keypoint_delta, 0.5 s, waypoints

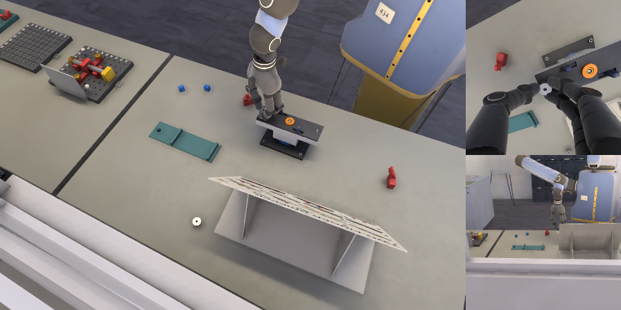R 44 778 644, -1 100 0, 60 0 -80, 12, tips 0 -18 176, 15 17 177, -15 16 177. Base. Camera 1746, -5 85 52, 100 6 0

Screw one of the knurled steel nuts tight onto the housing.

R503499502525501494475501506t500516493i500485494m500487495 B500500500
